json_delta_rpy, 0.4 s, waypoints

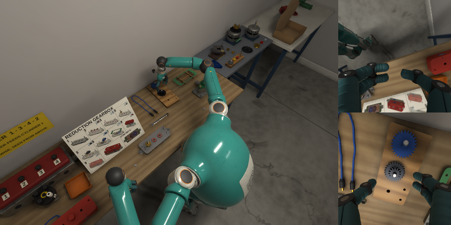R 561 -370 99, 1 1 -100, -1 -100 -1, 79, tips 0 -49 145, 12 48 147, -12 47 147. L 297 397 198, -1 0 -100, 62 78 -1, 22, tips 0 20 129, 12 -19 130, -12 -19 130. Base. Camera 10 514 1195, 28 -52 -81, -87 -50 2

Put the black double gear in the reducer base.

{"right": {"position": {"x": -0.2, "y": 1.2, "z": -65.3}, "rotation": {"roll": 0.3, "pitch": 0.2, "yaw": -6.1}, "thumb": {"thumb_x": 0.0, "thumb_y": 0.5, "thumb_z": -0.1}, "index": {"index_x": 0.0, "index_y": -0.1, "index_z": 0.0}, "middle": {"middle_x": 0.0, "middle_y": -0.2, "middle_z": 0.0}}, "left": {"position": {"x": 0.3, "y": 0.0, "z": -0.1}, "rotation": {"roll": 0.1, "pitch": -0.1, "yaw": -0.1}, "grip": 0.18, "thumb": {"thumb_x": 0.0, "thumb_y": -0.8, "thumb_z": -0.4}, "index": {"index_x": 0.0, "index_y": -0.1, "index_z": 0.0}, "middle": {"middle_x": 0.0, "middle_y": 0.5, "middle_z": -0.1}}, "base": {"forward": 0.0, "left": -0.1, "turn_left": 0.0}}
